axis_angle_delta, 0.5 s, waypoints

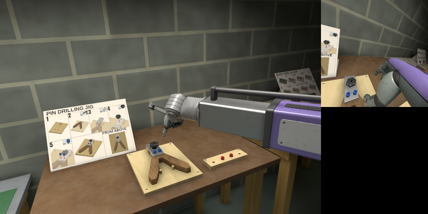R 821 31 193, 42 4 -91, 48 -85 19, 35, tips 15 11 122, 15 85 123, 6 37 87, -8 32 78, -18 32 70. Base. Camera 237 531 541, 74 -60 -31, -64 -76 -7

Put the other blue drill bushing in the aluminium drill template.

position: -0.5 0.0 0.7; rotation: -0.91 -0.13 -0.40 1.1; gripper: 6.4; thumb: 0.0 -2.1 0.0; index: 0.0 1.9 -0.4; middle: 0.1 -0.1 -0.1; ring: 0.0 0.0 -0.1; little: 0.0 0.0 0.0
base: 0.0 0.0 0.0
